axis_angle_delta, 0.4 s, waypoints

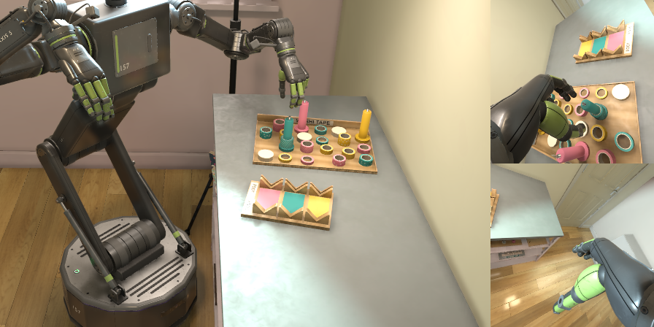R 375 -360 412, 0 0 -100, 100 0 0, 96, tips 15 -12 123, 21 106 124, 4 106 125, -13 107 122, -28 104 102. L 408 356 176, 1 1 -100, -94 35 -1, 53, tips 15 -13 124, 24 -80 125, 6 -81 125, -10 -40 66, -22 -39 60. Base. Camera 1393 -1064 1081, -52 65 -56, 75 65 5

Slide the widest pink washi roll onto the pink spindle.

right position: -0.1 0.0 0.0
left position: -6.6 5.7 -0.3; rotation: -0.02 0.01 1.00 26.8; gripper: 5.3; thumb: 0.0 0.0 0.0; index: 0.0 0.0 0.0; middle: 0.0 -0.1 0.0; ring: 0.0 0.0 0.0; little: 0.0 0.0 0.0
